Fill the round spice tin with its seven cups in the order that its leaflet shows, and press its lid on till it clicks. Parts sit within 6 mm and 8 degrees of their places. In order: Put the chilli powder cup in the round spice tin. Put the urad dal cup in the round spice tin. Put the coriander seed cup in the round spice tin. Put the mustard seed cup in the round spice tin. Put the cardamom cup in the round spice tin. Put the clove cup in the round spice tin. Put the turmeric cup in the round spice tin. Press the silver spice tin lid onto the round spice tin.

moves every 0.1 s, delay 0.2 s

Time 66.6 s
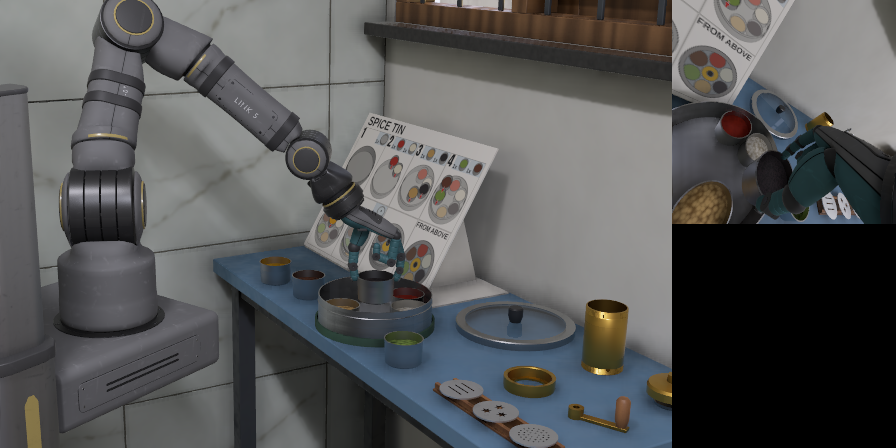C515 R515620613499600500600501498035t512506605i513569605m505538553e425528607

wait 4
R500500501
hold
hold
hold
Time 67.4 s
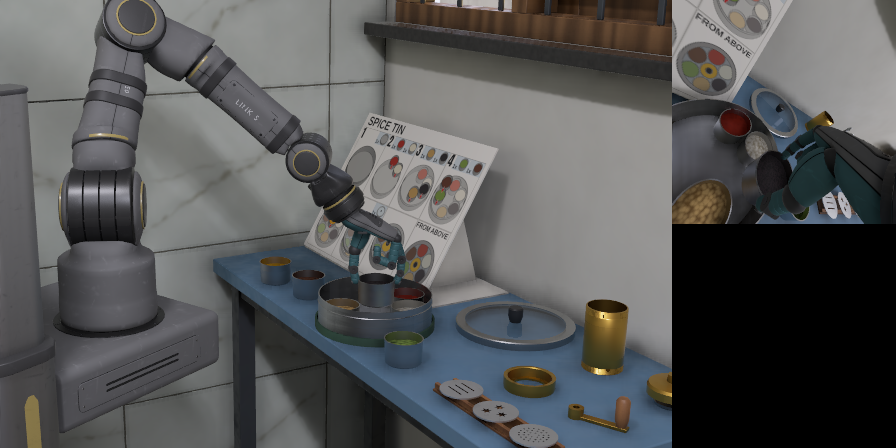C515 R515621613500600500600500498035t512506605i513569605m505538553e425528607

hold
R500507500t501512499m500500499
R500515500501501501500
R501524499
R501527499
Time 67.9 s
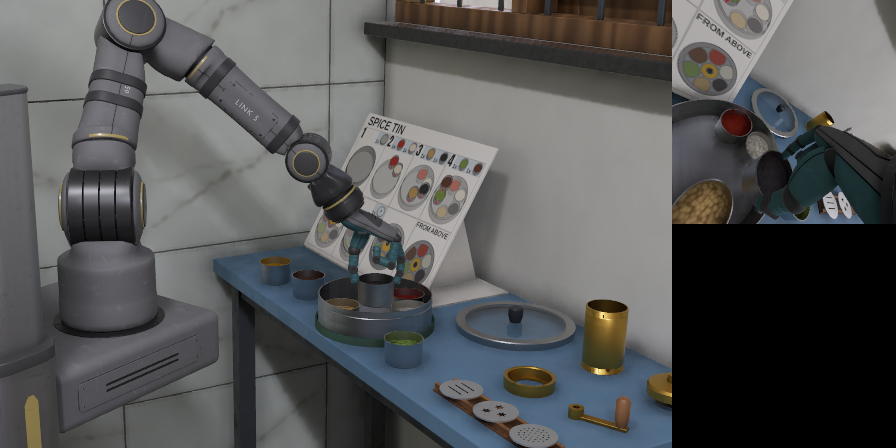C515 R515622613500600500600500498035t512506605i513569605m505538553e427528608

R501525499
R500520499
R500516500
R500512500
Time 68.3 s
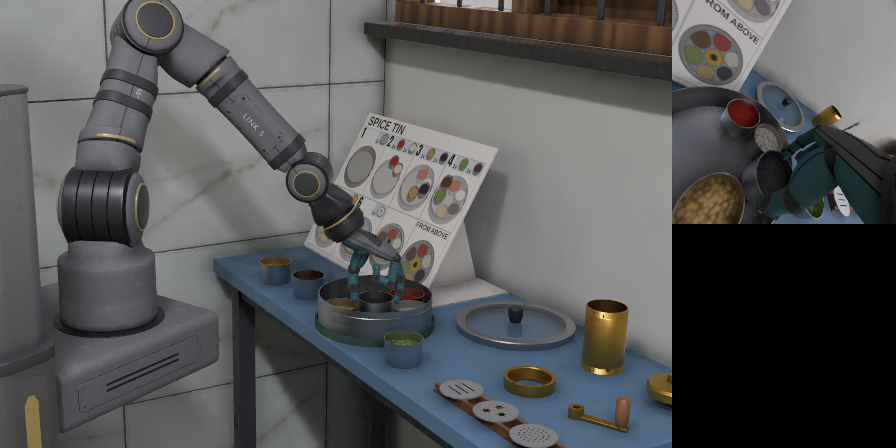C515 R515630613499600501600501497035t513506605i513569605m505538552e434528607

R501508500
hold
hold
hold
